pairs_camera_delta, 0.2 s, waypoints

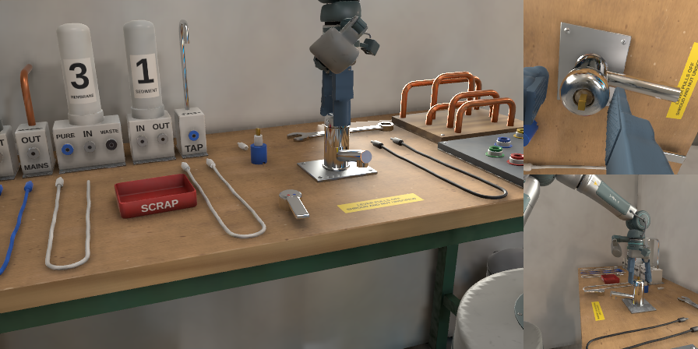R 152 -106 975, 5 95 29, 19 28 -94, 62. Camera 360, -3 -94 -35

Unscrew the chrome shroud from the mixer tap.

position x=-13 y=+0 z=+0 rotation rx=+0.8 ry=+25.0 rz=+9.3
